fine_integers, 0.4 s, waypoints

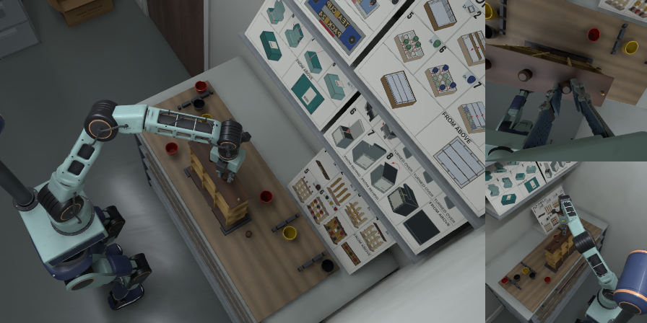R 529 -195 300, 0 0 -100, 49 -87 0, 22. Base. Camera 151 -699 1744, 28 32 -90, 84 -54 7
52945,-19538,30007,-30356,-7926,34,2200,0,0,0

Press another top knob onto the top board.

52899,-19509,28712,-30370,-7932,-11,1266,-2,4,0
